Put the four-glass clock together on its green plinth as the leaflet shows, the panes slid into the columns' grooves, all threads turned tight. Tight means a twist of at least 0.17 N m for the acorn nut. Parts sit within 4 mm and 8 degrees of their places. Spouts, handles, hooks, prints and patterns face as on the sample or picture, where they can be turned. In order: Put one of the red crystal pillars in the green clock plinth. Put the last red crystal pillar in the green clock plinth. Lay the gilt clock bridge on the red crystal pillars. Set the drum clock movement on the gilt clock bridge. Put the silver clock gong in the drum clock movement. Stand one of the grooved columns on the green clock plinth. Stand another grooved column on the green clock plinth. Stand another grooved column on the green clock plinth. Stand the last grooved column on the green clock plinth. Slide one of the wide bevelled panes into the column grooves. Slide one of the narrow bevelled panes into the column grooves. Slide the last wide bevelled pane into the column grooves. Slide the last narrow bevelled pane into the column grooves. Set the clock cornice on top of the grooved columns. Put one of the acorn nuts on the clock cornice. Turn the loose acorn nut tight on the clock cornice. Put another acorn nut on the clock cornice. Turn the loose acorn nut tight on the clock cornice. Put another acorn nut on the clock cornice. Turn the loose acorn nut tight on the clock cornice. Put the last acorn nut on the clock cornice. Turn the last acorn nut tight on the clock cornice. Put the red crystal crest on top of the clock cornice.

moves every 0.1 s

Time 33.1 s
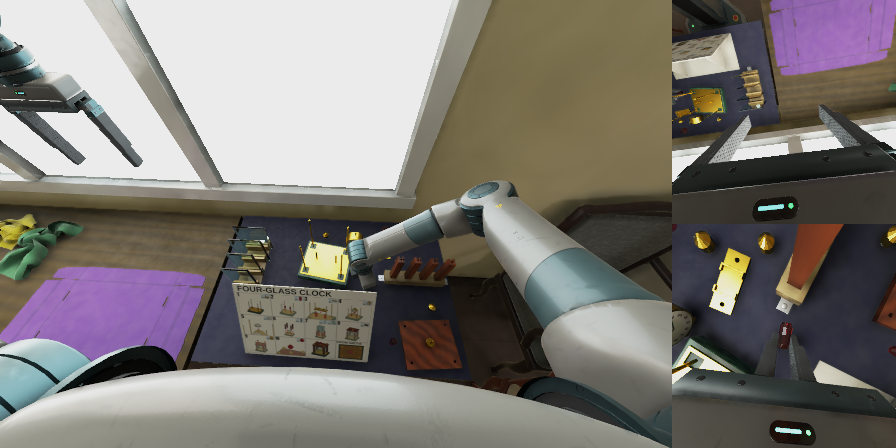C555 R529712329520598505527500404020e583593325 L368585351500600500400500506128e340531271

R498471498498504509500
R497471498496507515500
R496471498496508519500
R495470498496508520500
R495470498497509520500
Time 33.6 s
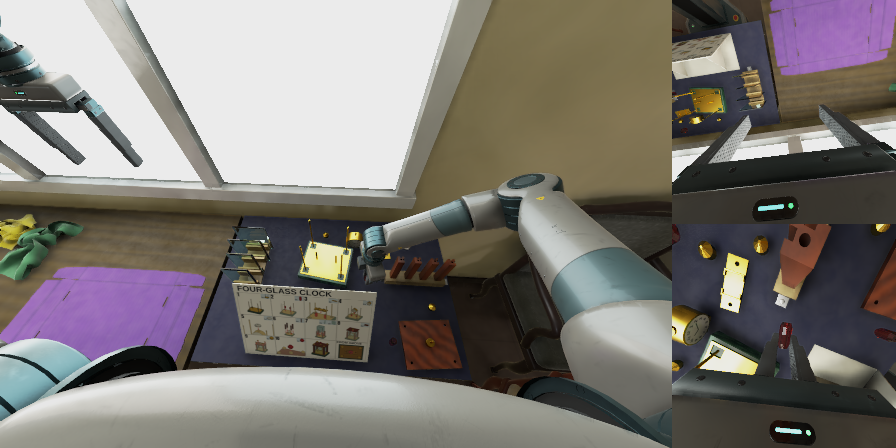C555 R527699329499600500518500402020e599586323 L368585351500600500400500506128e340531271

R495470498497509521500
R497470496498509521500e547489477
R499471494498509521500
R503474489499508521500
R507479485499508521500
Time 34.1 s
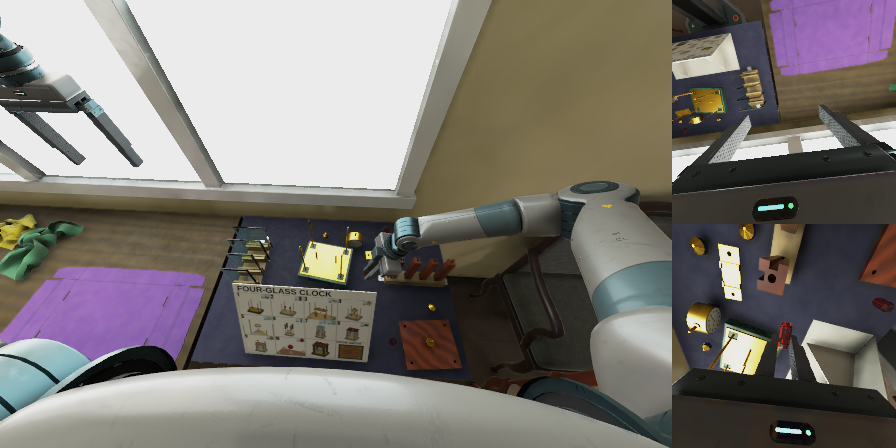C555 R526687327468595499504500400020e621582312 L368585351500600500400500506128e340531271

R511485481500508521500
R513490480501509521500
R514494479501509521500
R515496479502509521500
R514499480502509521500e527500463
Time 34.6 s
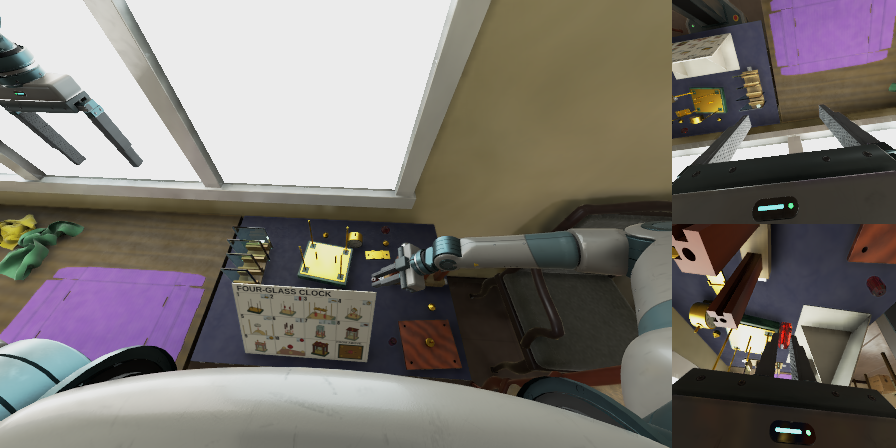C555 R531682319440580505491500400020e640585291 L367585351500600500400500506128e340531271

R513503482503508521500
R508508487503507518500
R507511496503507514500
R505512500503506512500
R503514501503506513500
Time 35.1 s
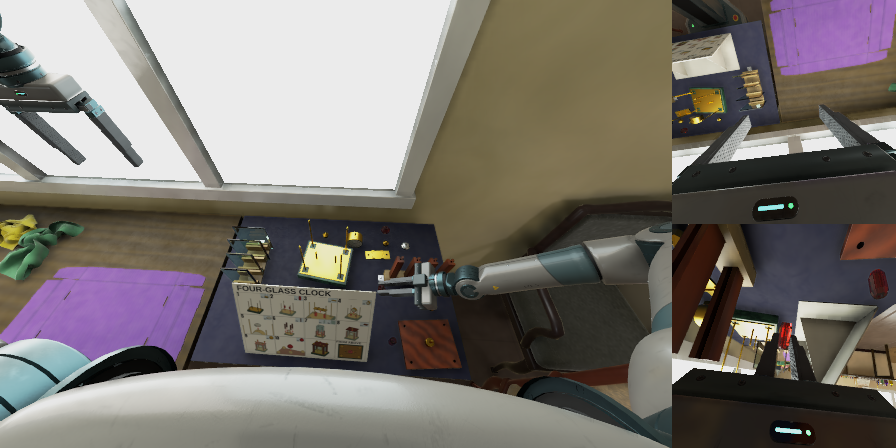C555 R535686315422561516480500402020e641580293 L367585351500600500400500506128e340531272

R500517502504507516500e488527502
R498520503505508518500e490542489
R498521505506509520500e489551481
R499522505506509519500e486554478
R499523505506508518500e483554476
